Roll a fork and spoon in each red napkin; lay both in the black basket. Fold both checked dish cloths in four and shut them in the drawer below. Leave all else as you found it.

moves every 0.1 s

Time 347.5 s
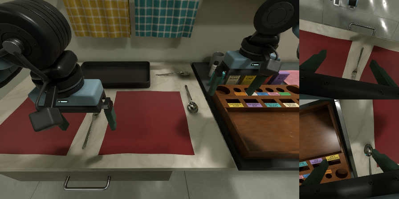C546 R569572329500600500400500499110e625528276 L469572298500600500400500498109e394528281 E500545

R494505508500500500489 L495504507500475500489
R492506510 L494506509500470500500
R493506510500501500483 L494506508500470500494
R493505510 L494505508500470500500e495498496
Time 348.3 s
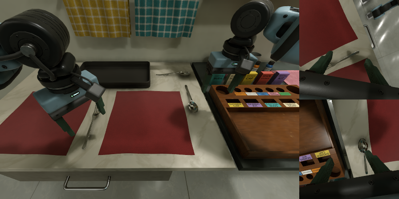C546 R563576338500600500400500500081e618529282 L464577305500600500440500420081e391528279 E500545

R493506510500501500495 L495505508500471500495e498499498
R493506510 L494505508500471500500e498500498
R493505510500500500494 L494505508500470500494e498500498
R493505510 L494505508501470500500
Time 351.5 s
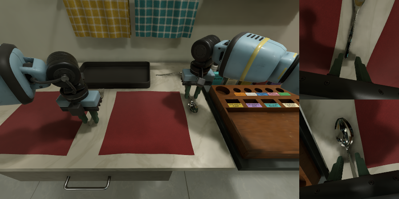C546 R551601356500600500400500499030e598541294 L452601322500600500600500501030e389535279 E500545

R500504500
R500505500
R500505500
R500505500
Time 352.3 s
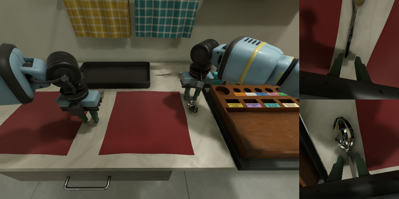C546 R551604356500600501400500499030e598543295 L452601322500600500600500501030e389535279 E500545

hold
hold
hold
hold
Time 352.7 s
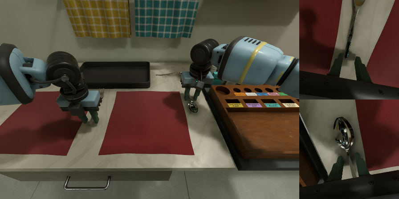C546 R551604356500600500400500499030e598543294 L452601322500600500600500501030e389535279 E500545

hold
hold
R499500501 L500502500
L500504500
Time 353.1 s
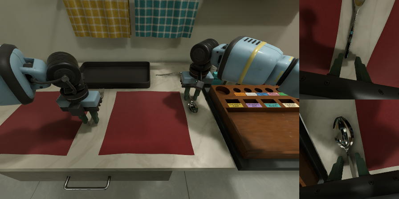C546 R551604356500600500400500499030e598543294 L452602322500600500600500501030e389535279 E500545

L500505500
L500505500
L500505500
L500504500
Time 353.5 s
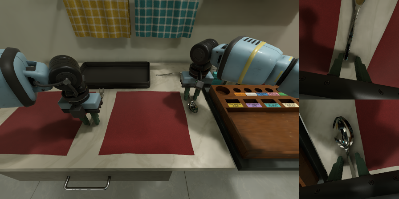C546 R551604356500600500400500499030e598543295 L452604322500600500600500501030e389536279 E500545

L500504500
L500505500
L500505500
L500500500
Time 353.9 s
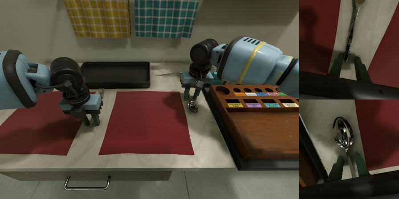C546 R551604356500600500400500499030e598543295 L452605322500600500600500501030e389537280 E500545

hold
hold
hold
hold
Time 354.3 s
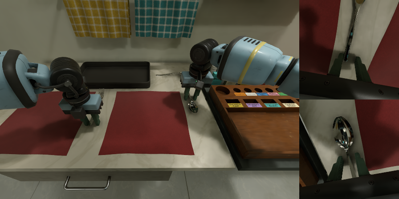C546 R551604356500600500400500499030e598543295 L452605322500600500600500501030e389537280 E500545

hold
L499499500500500500503
R500499500 L497495501
R500499501500500500494 L495491505
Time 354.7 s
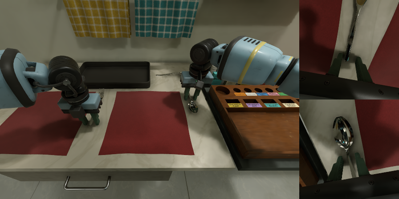C546 R551604356500600500400500499030e598543295 L451603323500600500600500501033e389537279 E500545

L496492516
R499500500500500500492 L498497527
R500500500500500500494 L499500532
R500500500500500500492 L499500532
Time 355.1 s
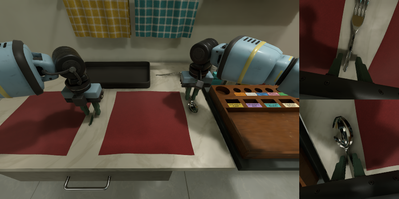C546 R551604356500600500400500499012e598543295 L450602334500600499600500501033e393537282 E500545

L499500531
R500500500500500500496 L499500530
L499502519
R500500500500500500497 L499504507
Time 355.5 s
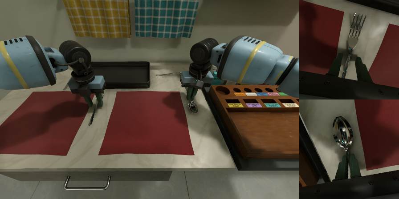C546 R551604356500600500400500499007e598543295 L450603344499600499600501501033e399538287 E500545

L499505500
L500505499
hold
L500501500
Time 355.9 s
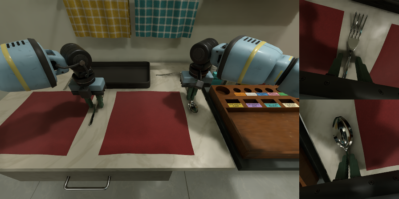C546 R551604356500600500400500499006e598543295 L450604344499600500600501501033e399539287 E500545

hold
hold
R500493500 L500500500500500500492
R499487499
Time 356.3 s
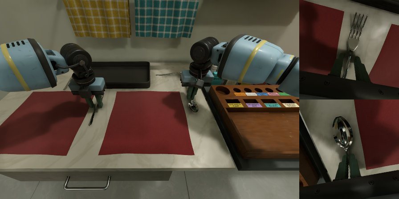C546 R551602356500600500400500499006e598542294 L450604344499600500600501501025e399539287 E500545

R497483497500497500500 L500500500500500500492
R496484495500494500500
R495484494500493500500 L500500500500500500492
R493485491499492500500
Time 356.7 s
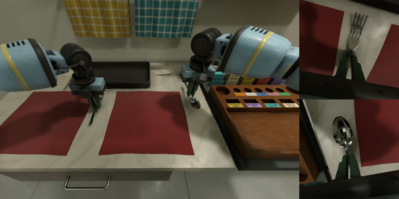C546 R548595353500600500400500491006e599539294 L450604344499600500600501501012e399539287 E500545

R485488484499484500500 L500500500500500500495
R477492478500477500500e499493500 L500499500
R475496478500475500500e496493501 L501493498500502500497
R476499481500476500500 L502485496500503500500
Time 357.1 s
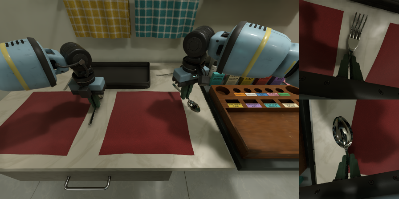C546 R539593345500600500409500459006e598537294 L450603344499600500600501499006e399539287 E500545

R477500483500477500500 L502482496500504500500
R477500483499477500500 L502483496500504500500
R477500483499477500500 L501482496500504499500
R478501483500478500500 L502483495500505499500
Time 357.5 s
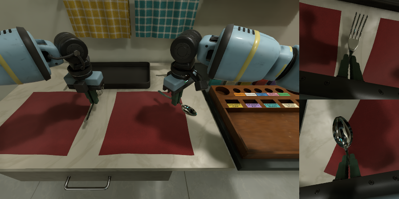C546 R529593337500600500428500430006e595537295 L451595342500600500600500493006e398535286 E500545

R481501484500480500500 L504490491500513500500
R484502486500483501500 L506496487500521500500e496495497
R485504486500484501500 L507499485500524500500
R485504486500484500500 L507499484500525500500
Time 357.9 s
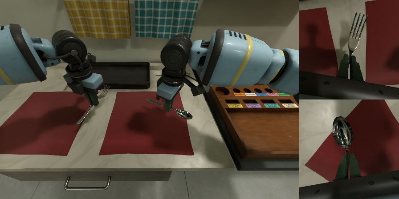C546 R522594331500600500449500414006e592538296 L453593336500600500593500463006e397533284 E500545

R486504486499484500500e493499502 L506499484500525500500
R486504486499484500500 L506499485500525500500
R486503486500484500500 L507499485500525500500
R485503487500485500500 L507499485500524500500e499496498
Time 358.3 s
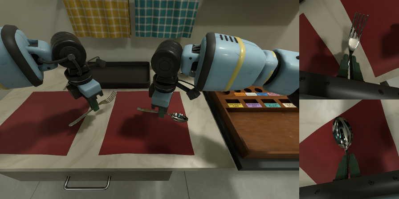C546 R516595325500600500472500404006e589538297 L456592329500600500572500431006e395534283 E500545

R485504486500484500500 L507499484500524500500
R485504486500484500500 L506499485500524500500
R485503486500484500500 L506499485499525500500
R487504487500485500500 L507499486499525500500
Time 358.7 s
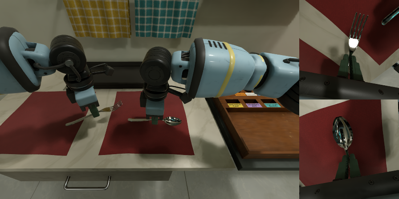C546 R509597319500600500496500400006e584539298 L459592323500600500542500409006e394533282 E500545

R491508492500491500500 L508499488500523500500
R496511497 L508500490500521500500
R498513499 L508500491500520500500
R499512499 L508500492500519500500
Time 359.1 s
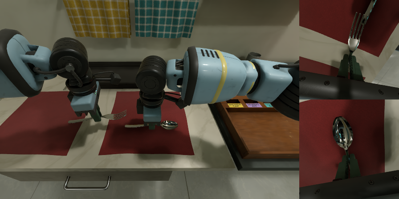C546 R507602317500600500501500400006e582542299 L463592318500600500511500401006e394533283 E500545

R499507499 L505500495500511500500
hold
R500500500
hold
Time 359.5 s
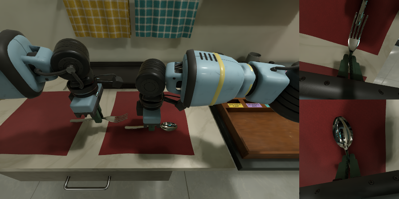C546 R507603317500600500501500400006e582543299 L464592318500600500505500400006e395534283 E500545

Re500496500
R500501500 Le500497499
R500502500500500500510
L500500500500501499500
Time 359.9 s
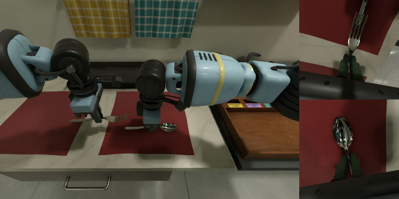C546 R507604317500600500501500400016e582542299 L464592318500600500505500400006e395533283 E500545

hold
L500500500500500500500
R500500500500500500505
hold
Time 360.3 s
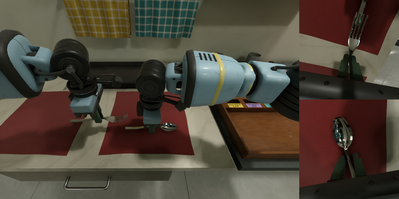C546 R507604317500600500501500400021e582542299 L464592318500600500504500400006e395533283 E500545

R500500500500500500505
hold
hold
hold
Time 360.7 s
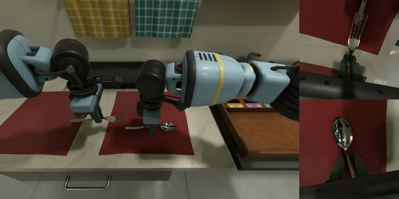C546 R507604317500600500501500400026e582542299 L464592318500600500504500400006e395533283 E500545

R500486500500500500504 L503500500
R502474499 L507500500
R514478494 L515501500500501500500
R527489489 L524502499
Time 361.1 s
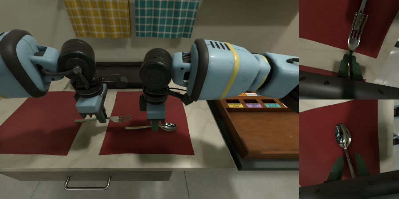C546 R511596315500600500501500400030e585539298 L468592318500600500503500400006e397533285 E500545

R532495487 L529503499500501500500
R533495487e532495490 L529503500500502500500
R532495487e533493488 L528503500
R532496487 L529503499500501500500
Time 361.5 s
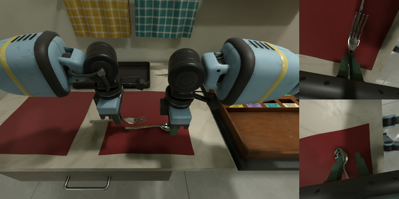C546 R525593310500600500501500400030e600537294 L481594317500600500501500400006e407534291 E500545

R532498486 L532504499
R532499485 L535506499e532500512
R532500484 L537507499e534499511
R529500485 L536507499
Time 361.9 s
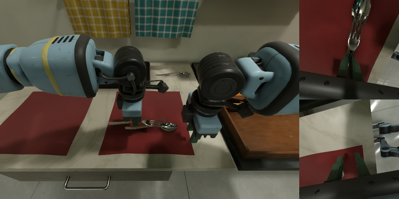C546 R539593303500600500501500400030e613537286 L496596317500600500501500400006e421533296 E500545

R517500490 L528508499
L519509500
R500500500 L509507501
hold
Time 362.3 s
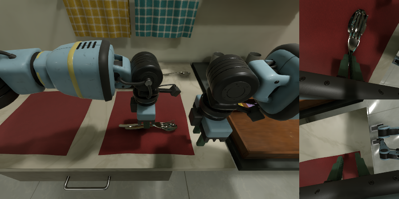C546 R542593301500600500501500400030e618537284 L504599317500600500501500400006e429535298 E500545

hold
hold
L502500500
L504500500
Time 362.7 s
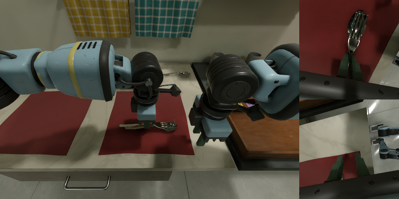C546 R542593301500600500501500400030e618537284 L504599317500600500501500400006e430535298 E500545

L505500500
L505499500
L506500499
L504501500
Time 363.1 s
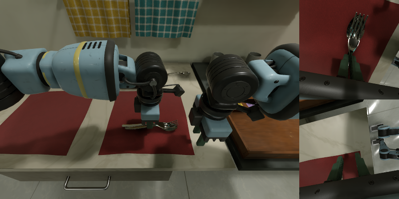C546 R542593301500600500501500400030e618537284 L506599317500600500501500400006e432536298 E500545

L502503500
L500504500
L500504500
L500504500
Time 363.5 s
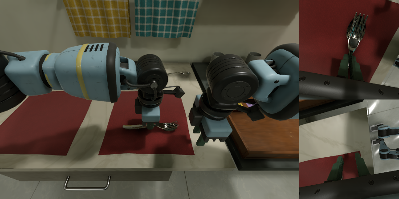C546 R542593301500600500501500400030e618537284 L507601317500600500501500400006e432536298 E500545

L500504500
L500500500
hold
hold
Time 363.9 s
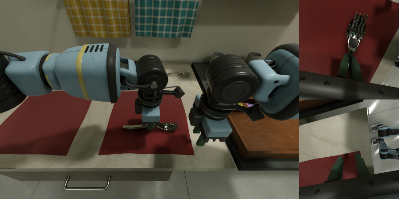C546 R542593301500600500501500400030e618537284 L507601317500600500501500400006e432537298 E500545

hold
hold
hold
L500500500500500500505
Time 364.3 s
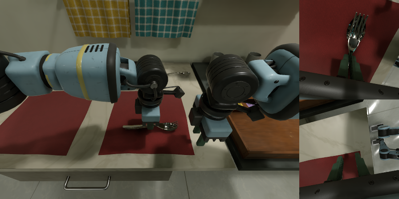C546 R542593301500600500501500400030e618537284 L507601317500600500501500400006e432537298 E500545

hold
L500500500500500500503
hold
L500500500500500500505
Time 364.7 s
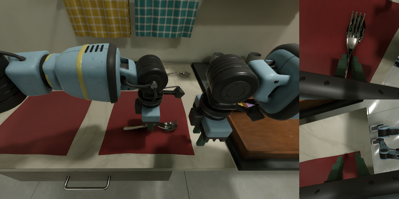C546 R542593301500600500501500400030e618537284 L507601317500600500501500400019e432537298 E500545

hold
L500500500500500500505
hold
L500500500500500500504
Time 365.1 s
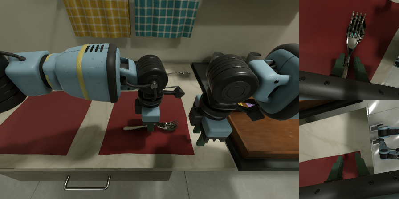C546 R542593301500600500501500400030e618537284 L507601317500600500501500400028e432537298 E500545

L500491499
L500480499
L500481500
L500491500
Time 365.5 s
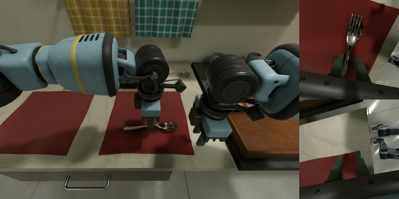C546 R542593301500600500501500400030e618537284 L507594317500600500501500400028e432534298 E500545

hold
hold
R494501500500500500503 L489501493500500500504
R487503500500500500506 L477501485500500500508
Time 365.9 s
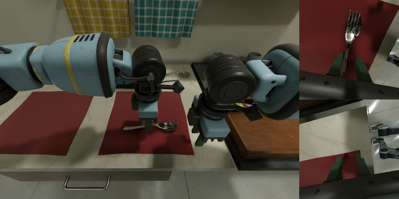C546 R540593301500600500500500400036e617537284 L503595315500600500501500400036e430533298 E500545

R483504500 L471501482
R484504500500500500504 L472501482500500500504
R486503500 L473501483
R486503500 L474501484
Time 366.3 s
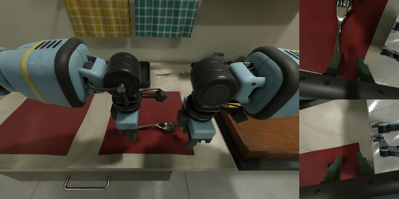C546 R534595301500600499500499400040e611538288 L491595307500600500501500400040e417533294 E500545

R485507500 L479505486
R486510500 L486510489
R487512499 L490513491e490502496
R488512499 L491511492e493503497
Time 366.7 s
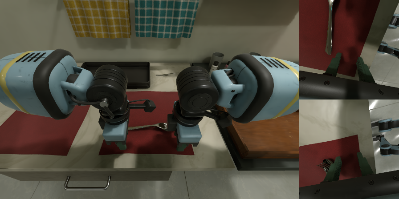C546 R528600301500600500500500400040e605541291 L485600302500600500501500400040e410536292 E500545

R492507500e493502504 L494507495e494502497
hold
hold
hold
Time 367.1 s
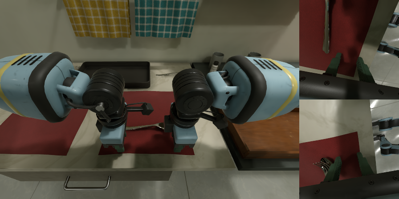C546 R526600301500600500500500400040e603540292 L484600301500600500501500400040e408535291 E500545

R500503500 L500503501
R500506500 L500507501
R500507500 L500509501
R500506500 L500507502
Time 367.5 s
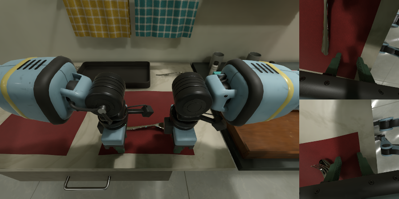C546 R526602301500600500500500400040e603541292 L484603302500600500501500400040e408537291 E500545

R500504500 L500504502
hold
hold
hold
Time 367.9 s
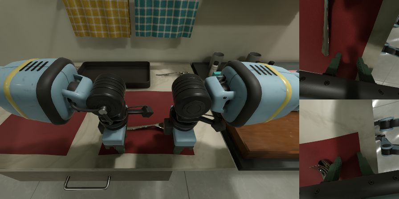C546 R526603301500600500501500400040e603542292 L484604302500600500501500400040e408537292 E500545

R500501500 L501501500
R500502500 L500502500
R500503500 L500503500
R500503500 L500503500
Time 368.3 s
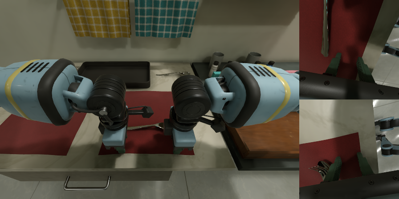C546 R526604301500600500500500400040e603543292 L484604302500600500501500400040e409538292 E500545

R500503500 L500503500
hold
hold
hold
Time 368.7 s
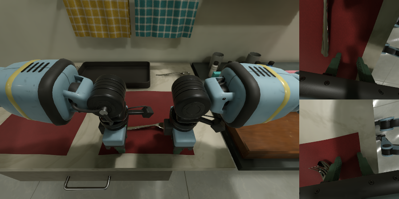C546 R526604301500600500501500400040e603543293 L484604302500600500501500400040e409538292 E500545

R500503500500500500495 L500504500500500500495
L500503500
hold
hold
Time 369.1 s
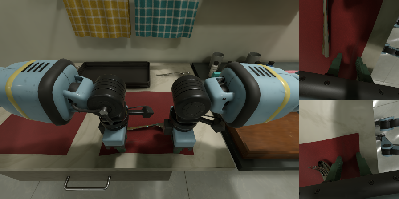C546 R526604301500600500501500400035e603543293 L484604302500600500501500400035e409538292 E500545

R500503500500500500496 L500503500500500500496
hold
hold
hold
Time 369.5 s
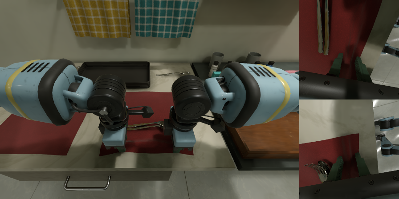C546 R526604301500600500501500400031e603543293 L484604302500600500501500400031e409538292 E500545

R501502500500500500496 L500503500500500500496
hold
R500503501
hold
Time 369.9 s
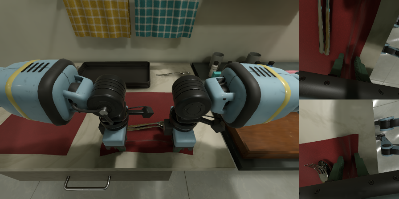C546 R526604301500600500501500400028e603543292 L484604302500600500501500400028e409538292 E500545

R501503501500500499495 L500503501500500500495
hold
hold
hold
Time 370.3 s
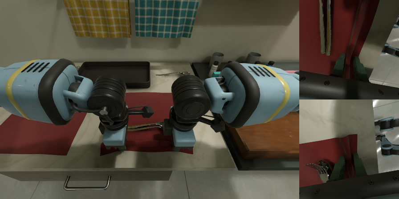C546 R526604301500600500501500400023e603543293 L484604302500600500501500400023e409538292 E500545

R500503500500500500497 L499503500500500500497
L499503500500500500497
hold
hold
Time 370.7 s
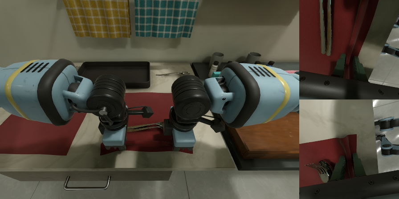C546 R526604301500600500501500400020e603543293 L484604302501600500501500400020e408538292 E500545

R501503500500500500495 L500503501500500501495
hold
hold
L499503500
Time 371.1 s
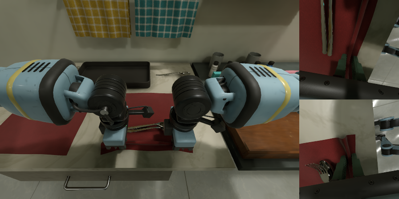C546 R526604301500600500501500400015e603543292 L484604302500600500501500400015e409538292 E500545

R500503501500500499496 L499503500500500500496
hold
R500503501500500500500
hold
